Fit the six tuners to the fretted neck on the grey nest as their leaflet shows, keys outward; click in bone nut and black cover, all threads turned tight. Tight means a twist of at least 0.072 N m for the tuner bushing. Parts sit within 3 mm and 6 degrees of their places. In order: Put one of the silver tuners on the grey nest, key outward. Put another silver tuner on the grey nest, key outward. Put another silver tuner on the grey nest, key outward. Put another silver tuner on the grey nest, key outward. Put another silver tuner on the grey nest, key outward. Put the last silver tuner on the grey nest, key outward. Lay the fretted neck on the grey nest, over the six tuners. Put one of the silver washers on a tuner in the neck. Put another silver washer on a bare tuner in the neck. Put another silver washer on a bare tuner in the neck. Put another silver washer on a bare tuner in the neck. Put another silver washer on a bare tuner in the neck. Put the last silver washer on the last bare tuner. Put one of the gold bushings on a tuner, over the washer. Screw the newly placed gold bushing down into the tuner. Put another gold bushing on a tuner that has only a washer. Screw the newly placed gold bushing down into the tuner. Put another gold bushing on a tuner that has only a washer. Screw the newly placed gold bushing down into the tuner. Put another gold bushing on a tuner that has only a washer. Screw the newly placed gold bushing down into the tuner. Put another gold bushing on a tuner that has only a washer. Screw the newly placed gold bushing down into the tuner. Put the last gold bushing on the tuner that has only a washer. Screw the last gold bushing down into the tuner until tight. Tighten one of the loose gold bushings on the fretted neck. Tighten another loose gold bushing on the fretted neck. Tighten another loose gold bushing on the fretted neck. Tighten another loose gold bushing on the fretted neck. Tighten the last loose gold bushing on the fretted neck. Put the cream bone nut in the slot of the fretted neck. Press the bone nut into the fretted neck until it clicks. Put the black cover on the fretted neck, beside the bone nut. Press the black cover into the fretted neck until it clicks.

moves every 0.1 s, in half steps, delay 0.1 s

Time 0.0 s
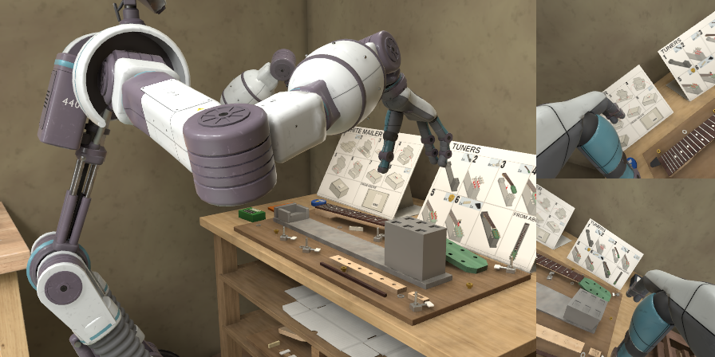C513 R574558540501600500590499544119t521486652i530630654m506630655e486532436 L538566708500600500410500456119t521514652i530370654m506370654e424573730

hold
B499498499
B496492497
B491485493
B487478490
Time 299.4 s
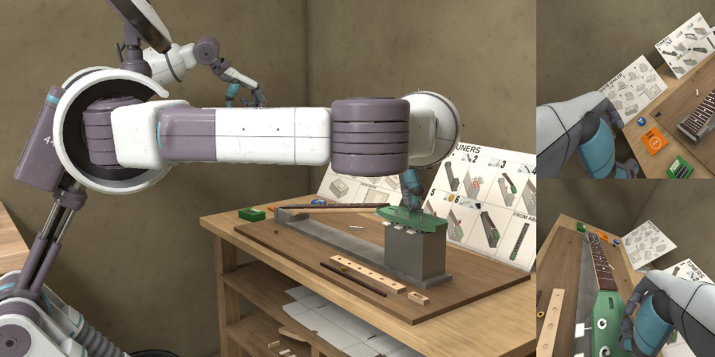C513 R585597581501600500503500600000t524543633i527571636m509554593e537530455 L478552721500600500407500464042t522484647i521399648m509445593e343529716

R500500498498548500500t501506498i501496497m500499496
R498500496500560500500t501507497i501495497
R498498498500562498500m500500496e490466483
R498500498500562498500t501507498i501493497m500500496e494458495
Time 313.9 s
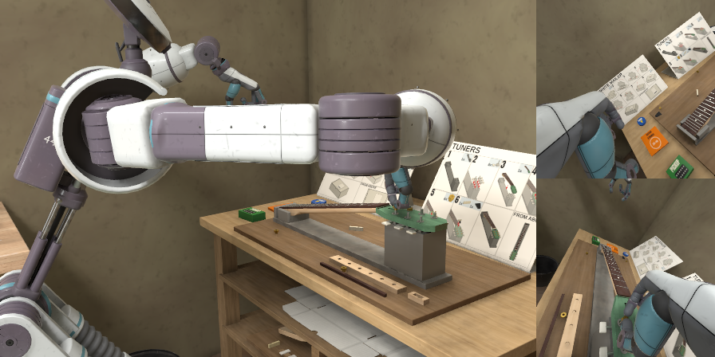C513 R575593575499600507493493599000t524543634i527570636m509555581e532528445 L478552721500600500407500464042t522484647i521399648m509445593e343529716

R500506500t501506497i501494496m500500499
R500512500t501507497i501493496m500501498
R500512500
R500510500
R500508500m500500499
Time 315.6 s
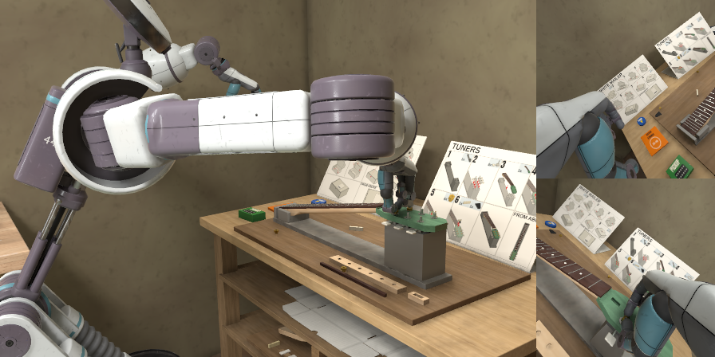C513 R575595574504600505573494568000t524543634i527570636m509556579e529523442 L478552721500600500407500464042t522484647i521399648m509445593e343530716

R498504500498592498500
R496504502498598498500e549494597
R496504502496602498500
R496504502496604498500e549502625
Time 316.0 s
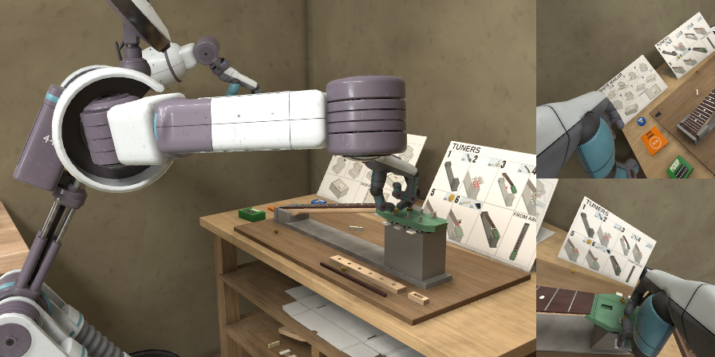C513 R574596573506600502599494511000t524543634i527570636m509556579e537523455 L478552721500600500407500464042t522484647i521399648m509445593e343529716

R498504504494598497500t501505498i501495498
R498504502494564497500t500502499i500498499e526498589
R498504502494526499500t500499500i500501500e512486545
Re502474518
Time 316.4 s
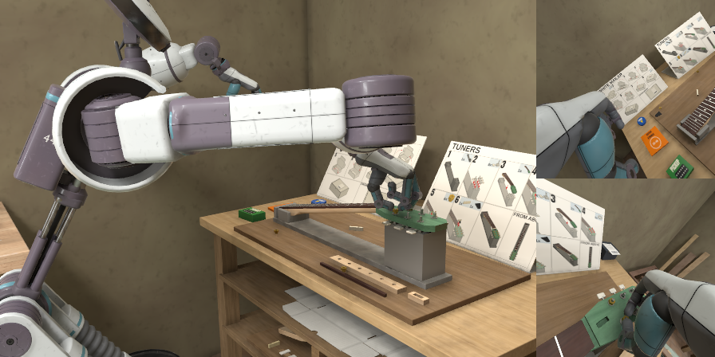C513 R574596573506600498586493449000t523543633i527571636m509556579e544524476 L478553721500600500407500464042t522484647i521399648m509445593e343529716

Rt501498501i500501500 Le500498500
R500502498500498500500t500498500i500501500e499486506
R500506498t500496500i499505500m500499505 Le502506500
Rt500496500i499506500
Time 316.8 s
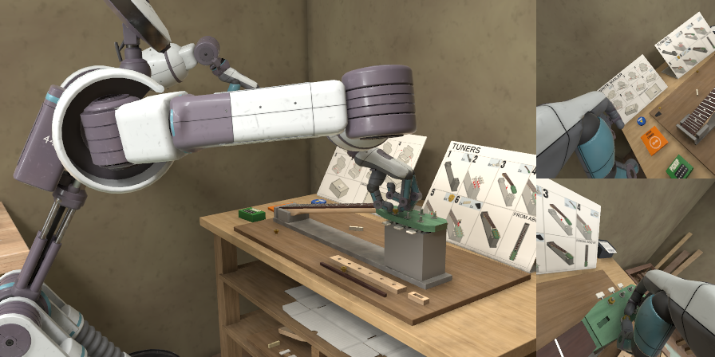C513 R573597573506600496585493448003t524541634i527572636m509556579e545521478 L478553721500600500407500464042t522484647i521399648m509445593e343530716

Rm500499505
Rt500500499i500502500m500499506
Rt500501500m500500507
R500500498500478500500t500504500i500498499m500500507
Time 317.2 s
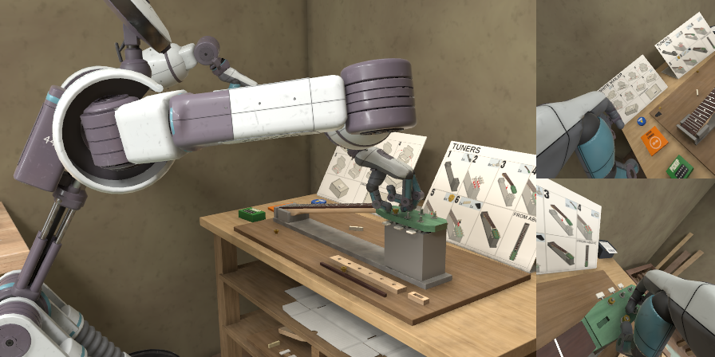C513 R574596573506600496585493448008t524538633i526578636m509554586e544519478 L478552721500600500407500464042t522484647i521399648m509445593e343529716

R498502498500436500500t501505499i501496498m500500502
R498502496500408500500t500500499i500499500m500500502e465498394
R501500492502398500500t500501499i500498499m499500500
R503500494502398502500t500499501i500500501m500500502e449506381
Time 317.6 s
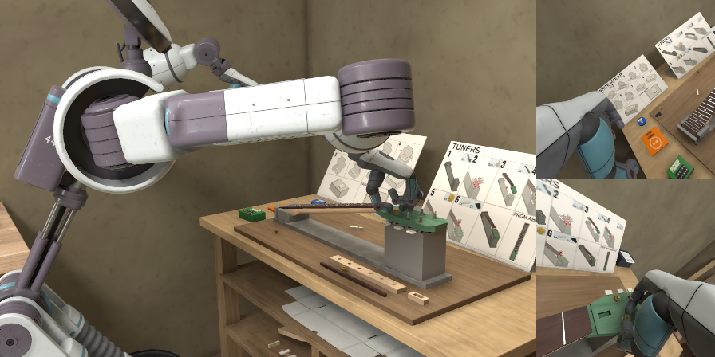C513 R574597573507600498598493484003t524542632i527575635m509554591e541518466 L478553721500600499407500464042t522484647i521399648m509445593e343530716

R504500498504400502500t500500501i500499500m500500501
R504500502504408502500i500501501e455500418 Le502498500
R502502500504422500500e465486445 Le500502500
R502498500506430501500
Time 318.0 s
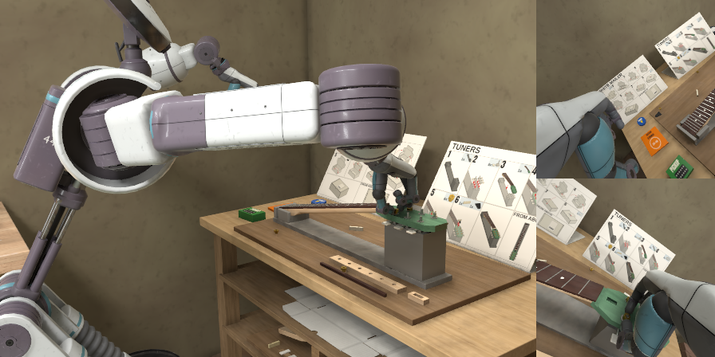C513 R574597573506600501585494553004t524541633i527575635m509554593e531519447 L478552721500600500407500464042t522484647i521399648m509445593e343529716

R502498500504438502500
R504498500504444502500e491488489
R504498502504448502500
R506498503502450502500t500503500i500497500
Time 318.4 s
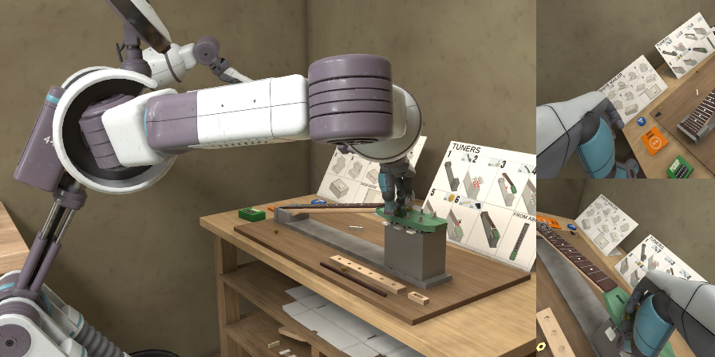C513 R574597573504600505552494585004t524541633i527576636m509554593e528516442 L478552721500600500407500464042t522484647i521399648m509445593e342529716

R502502502502448502500t500505500i501494500e508532505
R502500502502446502500
R502502500502450502500t500499500i500501499
R502502502502470502500t500501499i500497498m500500499
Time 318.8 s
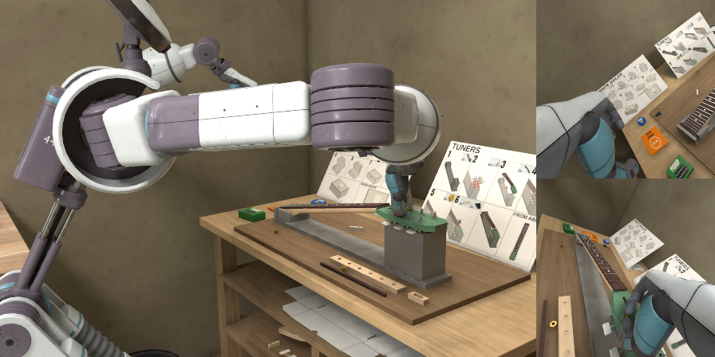C513 R575596574502600507516493598000t524544633i527573636m509554593e529520443 L478553721500600500407500464042t522484647i521399648m509445593e343529716

R500502502500494502500t500502498i500496497m500500497
R500500498500520500500m500500496
R498502498500540500500i501496499m500500496
R498500496500550500500i500497500m500500496e487458491
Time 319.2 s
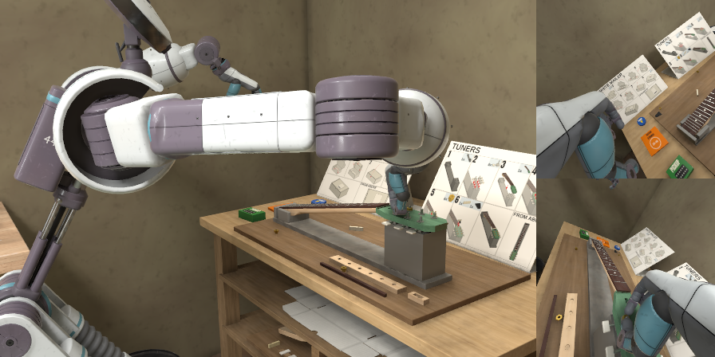C513 R575596574501600507510493599000t524543633i527572635m509554590e530522443 L478553721500600500407500464042t522484647i521399648m509445593e343529716

R498500496500552500500
R498502498500550498500t501503499
R500502498498550498500
R498502496498552500500
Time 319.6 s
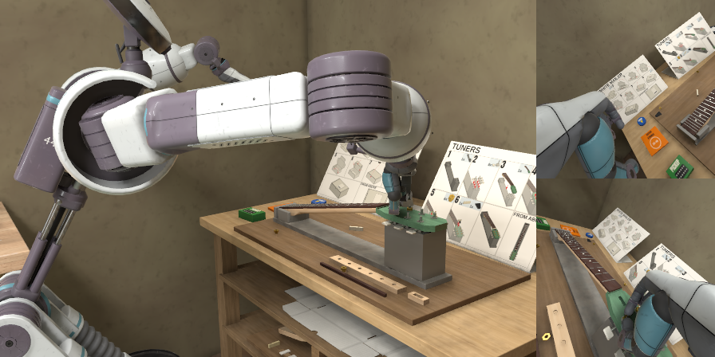C513 R575596574503600507545493589000t524544633i527572635m509554586e528515442 L478552721500600500407500464042t522484647i521399648m509445593e343530716

R498504498500558498500m500500499
R498504498500564498500i501496498m500500498e514504521
R498502498498570498500t501504498m500501497
R498502498498580498500i501495498
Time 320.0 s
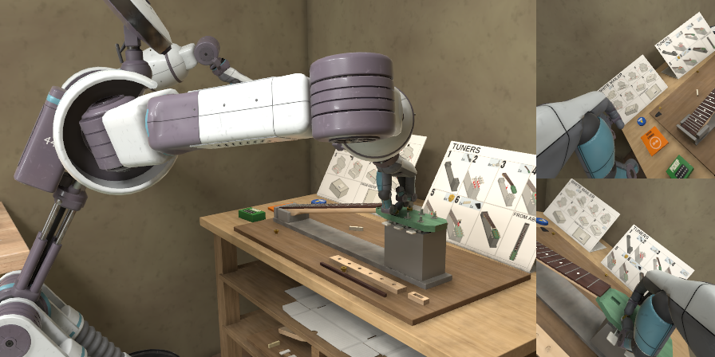C513 R574596573505600505577493563000t524544633i527572635m509554585e529516444 L478552721500600500407500464042t522484647i521399648m509445593e343530716

R496502498498590498500t501505498i501494498m500501498e541496578
R496502500498598498500t501506498m500500497
R496502500496602498500i501493497m500500497e549490621
R496504502496604498500
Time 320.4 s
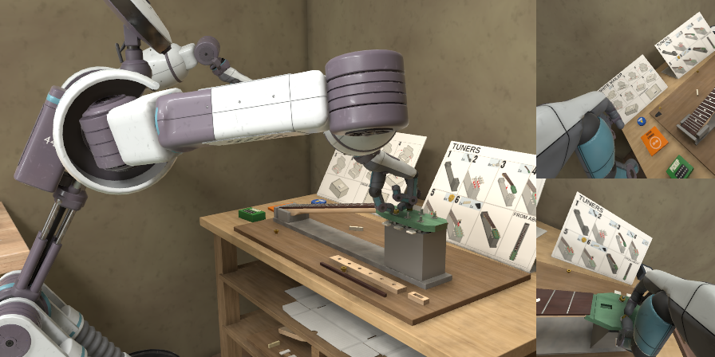C513 R574596573506600502600493505000t525544633i527572636m509555582e537516458 L478552721500600500407500464042t522484647i521399648m509445593e343529716

R496504502494588499500t500504498i500496498e536504614
R496502502494550499500t500501500i500499500m500500501
R498502500496502500500t500499500i500501500
R500504498498450500500e486492451
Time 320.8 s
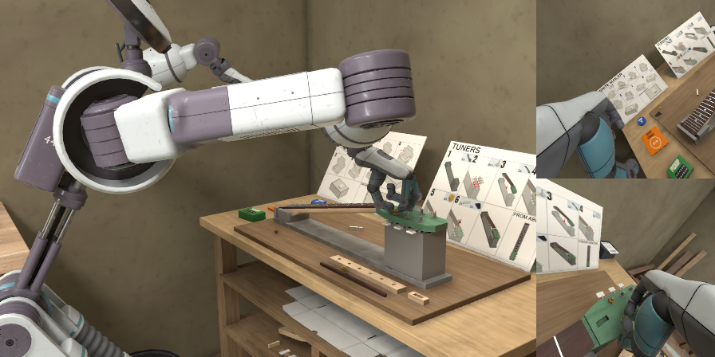C513 R573596573506600497585493448000t525544633i527572636m509555580e544516478 L478553721500600500407500464042t522484647i521399648m509445593e343529716

R502502496498412502500t500498500i500502500
R502500496500398502500t500498500i500502500e458500386
R502502496502398500500t500498500i500502500
R502500498504400500500t500499500i500502500e448508391
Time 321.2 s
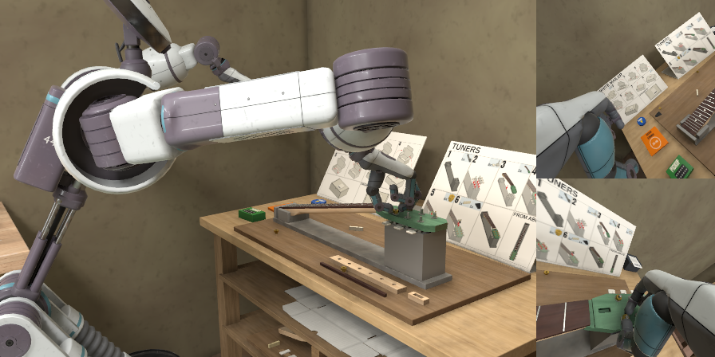C513 R574597573507600499600493498002t525542633i527574636m509555581e539515463 L478552721500600500407500464042t522484647i521399648m509445593e343529716

R504500500504406500500
R502498500504418502500i500501500e463496438
R504496500504428502500i500499500e473482461
R504498500504436502500i500500499m500500502
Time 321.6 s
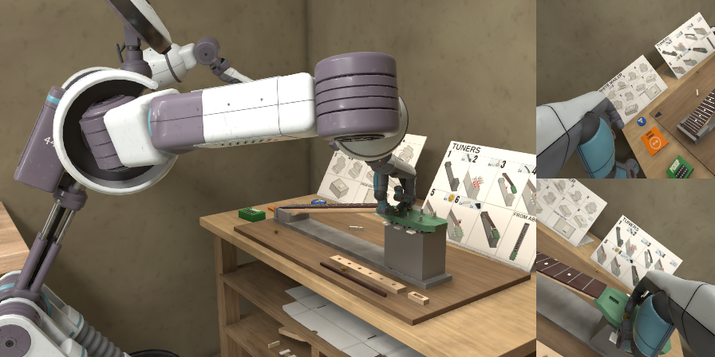C513 R574597573506600502579494561004t525541633i527576636m509555581e530515446 L478552721500600500407500464042t522484647i521399648m509445593e343529716

R502500500504444502500i500500499e491488491
R502498502504448502500i500501500
R504498502502450500500m500499511
R504500502502452502500t499504500e506544497
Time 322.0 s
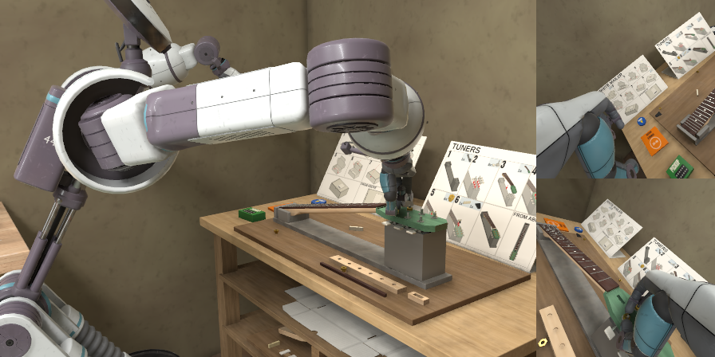C513 R574597573504600506547493588004t525541633i527576635m509555583e528512443 L478552721500600500407500464042t522484647i521399648m509445593e343529716

R502500504502450502500i499500500e508572497 Le502500500
R502502502502448502500t500504500e512578503
R502500502502458502500t500503500
R500500502t500500499i500498499m500500499
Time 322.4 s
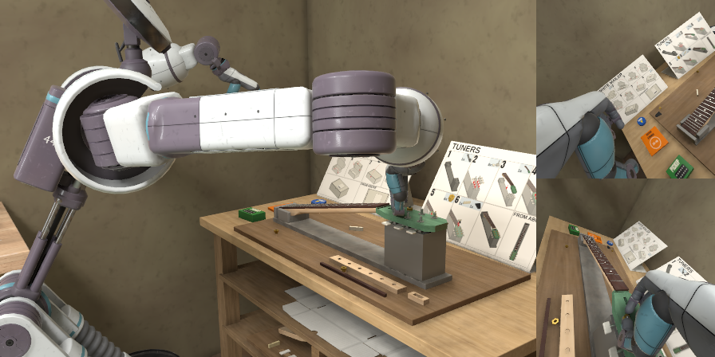C513 R575597574502600507512493599000t524545633i526576635m509554593e530523443 L478552721500600500407500464042t522484647i521399648m509445593e343529716

R498500502500506500500t501501499i501497499m500500497
R498500500500532500500m500499496
R498498498500548500500i500498499m500500496
R498500498500554500500t500502499i500498499m500500496
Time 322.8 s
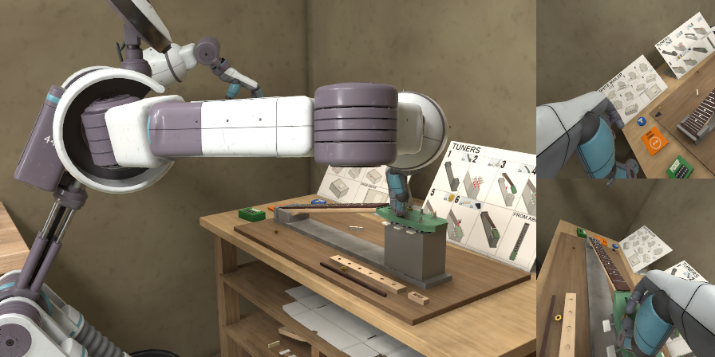C513 R575597574501600507514493599000t524545633i527574634m509554590e529524442 L478553721500600500407500464042t522484647i521399648m509445593e343529716

R498500498500554500500e492460497 Le502500500
R498500500500552498500t500502499i500497499m500500497
R498500500500552498500t500503499m500501497
R498500498498558498500t501504499i501496499m500501497e507500511
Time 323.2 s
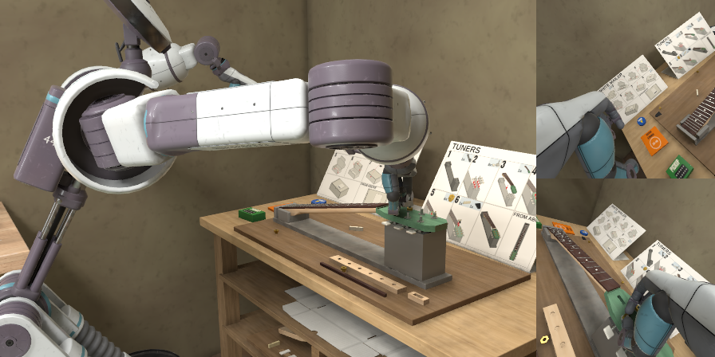C513 R575597573503600506550493586000t524545632i527574634m509554586e528518441 L478552721500600500407500464042t522484647i521399648m509445593e343529716

R498500498498564498500i501495498m500501497
R498500500500570498500t501505498m500500497e521500534
R498502500500580498500i501494497m500500497
R498502500498590498500e541496576
